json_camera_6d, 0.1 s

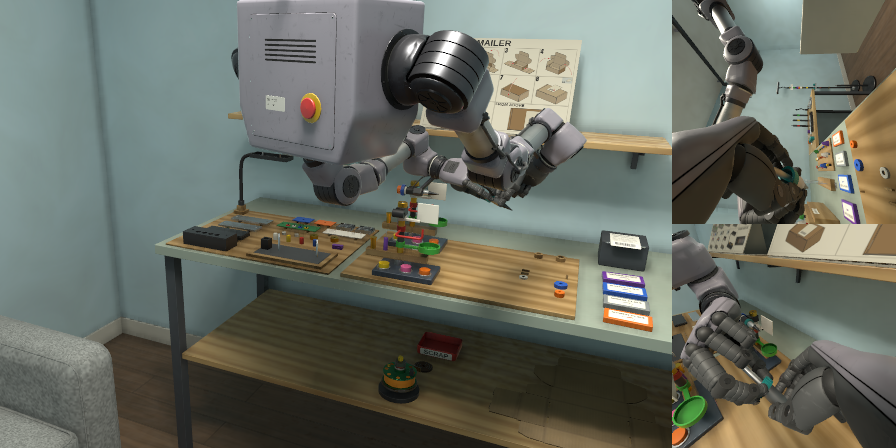R 431 -61 1515, -52 85 13, -9 -20 97, 11, tips 17 32 125, 22 59 125, 5 56 124, -12 43 56, -28 40 51. L 396 -73 1510, 85 52 8, -14 7 99, 18, tips 15 -28 124, 22 -61 125, 5 -60 125, -12 -43 56, -28 -40 51. Base. Camera 1377, 2 -95 -30
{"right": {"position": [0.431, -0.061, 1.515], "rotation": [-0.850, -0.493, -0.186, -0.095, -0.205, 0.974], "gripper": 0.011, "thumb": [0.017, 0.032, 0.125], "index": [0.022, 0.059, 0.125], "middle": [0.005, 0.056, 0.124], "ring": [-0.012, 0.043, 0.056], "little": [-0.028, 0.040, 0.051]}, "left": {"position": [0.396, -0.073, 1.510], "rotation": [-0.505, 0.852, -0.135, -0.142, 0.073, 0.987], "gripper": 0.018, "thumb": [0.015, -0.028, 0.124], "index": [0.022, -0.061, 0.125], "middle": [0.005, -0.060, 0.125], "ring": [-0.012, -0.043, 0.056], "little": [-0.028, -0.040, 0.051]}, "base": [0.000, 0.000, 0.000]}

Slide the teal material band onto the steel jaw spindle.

{"right": {"position": [0.429, -0.061, 1.515], "rotation": [-0.849, -0.494, -0.187, -0.095, -0.205, 0.974], "gripper": 0.000, "thumb": [0.022, 0.063, 0.112], "index": [0.021, 0.041, 0.117], "middle": [0.005, 0.045, 0.119], "ring": [-0.012, 0.042, 0.056], "little": [-0.027, 0.040, 0.051]}, "left": {"position": [0.397, -0.072, 1.510], "rotation": [-0.510, 0.850, -0.133, -0.129, 0.077, 0.989], "gripper": 0.003, "thumb": [0.018, -0.059, 0.112], "index": [0.021, -0.048, 0.120], "middle": [0.005, -0.045, 0.117], "ring": [-0.012, -0.042, 0.056], "little": [-0.027, -0.040, 0.051]}, "base": [0.000, 0.000, 0.000]}
